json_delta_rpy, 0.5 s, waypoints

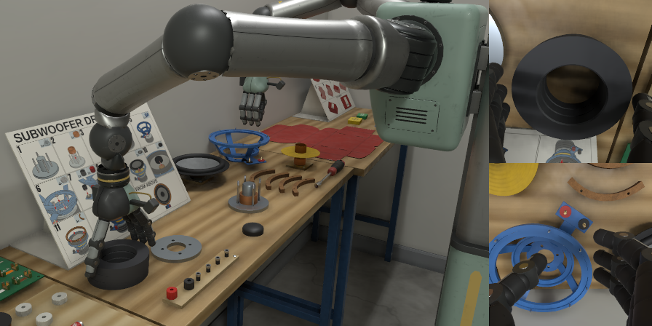R 588 -272 1023, -1 0 -100, -6 100 0, 48, tips 0 -34 145, 23 32 147, 0 32 147, -23 32 147. L 520 445 898, -1 0 -100, 0 100 0, 126, tips 0 76 145, 23 -74 146, 0 -74 147, -23 -74 147. Base. Camera -92 1073 1380, 44 -84 -32, -88 -48 3

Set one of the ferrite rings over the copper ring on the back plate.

{"right": {"position": {"x": -0.2, "y": -0.5, "z": -0.1}, "thumb": {"thumb_x": 0.0, "thumb_y": -0.4, "thumb_z": -0.1}, "index": {"index_x": 0.0, "index_y": -0.5, "index_z": -0.6}, "middle": {"middle_x": 0.0, "middle_y": -0.5, "middle_z": -0.6}, "ring": {"ring_x": 0.0, "ring_y": -0.5, "ring_z": -0.6}}, "left": {"position": {"x": -0.2, "y": 0.0, "z": 0.0}, "rotation": {"roll": 0.4, "pitch": -0.1, "yaw": 0.3}, "grip": 0.84, "thumb": {"thumb_x": 0.0, "thumb_y": -11.0, "thumb_z": 0.4}, "index": {"index_x": 0.0, "index_y": 16.2, "index_z": 0.4}, "middle": {"middle_x": 0.0, "middle_y": 15.3, "middle_z": 0.4}, "ring": {"ring_x": 0.0, "ring_y": 15.7, "ring_z": 0.3}}, "base": {"forward": -0.1, "left": -0.6, "turn_left": 0.0}}
